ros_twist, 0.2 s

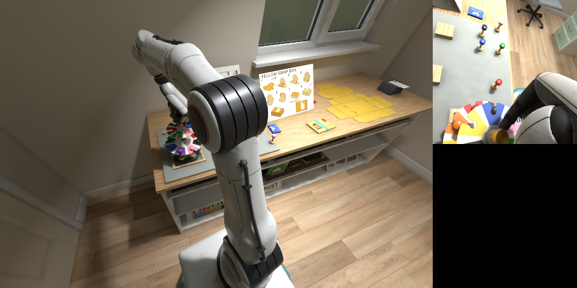R 598 7 236, 21 24 -95, -58 -75 -32, 12, tips 21 44 176, 22 89 178, 9 64 89, -14 61 79, -31 59 72. Camera 14 121 688, 62 -31 -72, -44 -90 0

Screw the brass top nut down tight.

twist: {linear: {x: -0.002, y: 0.008, z: -0.001}, angular: {x: 0.00, y: 0.00, z: -2.15}}
gripper: {position: 0.000}
thumb: {thumb_x: 0.000, thumb_y: 0.000, thumb_z: 0.000}
index: {index_x: 0.000, index_y: 0.000, index_z: 0.000}
middle: {middle_x: 0.000, middle_y: 0.000, middle_z: 0.000}
ring: {ring_x: 0.000, ring_y: 0.000, ring_z: 0.000}
little: {little_x: 0.000, little_y: 0.000, little_z: 0.000}
